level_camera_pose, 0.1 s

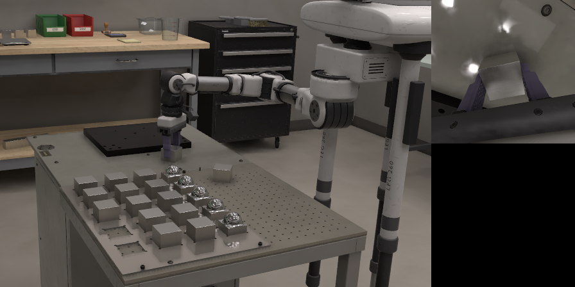R -118 593 1856, 1 100 -1, -40 -1 -91, 51. Base. Camera 619, 1 29 96, 100 -4 0
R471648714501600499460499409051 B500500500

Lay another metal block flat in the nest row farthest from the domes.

R471643713500600498460499409041
